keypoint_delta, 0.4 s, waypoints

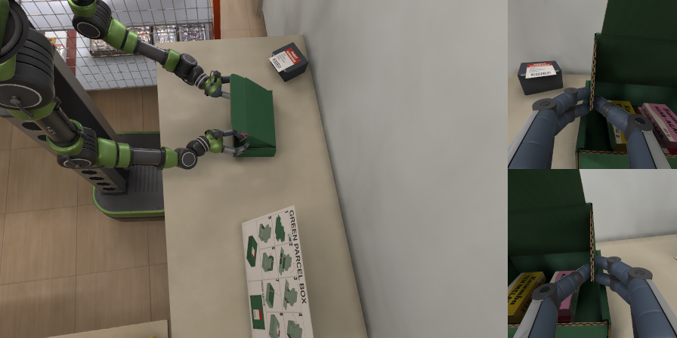R 67 1190 500, 98 18 6, 7 -1 -100, 0, tips 0 -7 144, 12 9 146, -12 10 143. L 55 1190 727, 98 18 4, 4 1 -100, 0, tips 0 6 144, 12 -9 146, -12 -10 143. Base. Camera 2103, 8 95 32, 100 -8 0

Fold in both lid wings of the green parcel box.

R500503499500500501500500501t500501499i500498499m500500500 L500503500500498499500498499t500491495i500516494m500502500 B500500500
